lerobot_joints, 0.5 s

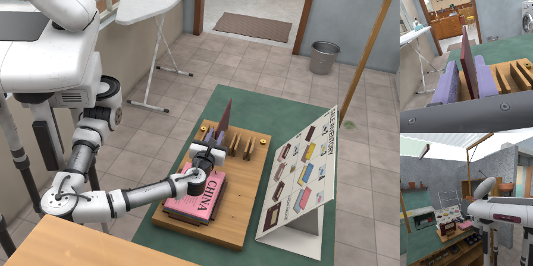R joints 106 85 -95 125 -4 47 -93, 614 -62 160, 40 92 2, 92 -40 1, 24. Torso joints 583. Camera 439 -935 916, 10 75 -65, 99 -9 6
{"j1.pos": 106.1, "j2.pos": 85.2, "j3.pos": -95.2, "j4.pos": 125.3, "j5.pos": -4.1, "j6.pos": 47.0, "j7.pos": -93.3, "grip.pos": 22, "t1.pos": 583.1}

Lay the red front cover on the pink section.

{"j1.pos": 103.8, "j2.pos": 85.5, "j3.pos": -95.5, "j4.pos": 126.8, "j5.pos": -3.6, "j6.pos": 43.1, "j7.pos": -94.0, "grip.pos": 22, "t1.pos": 583.4}
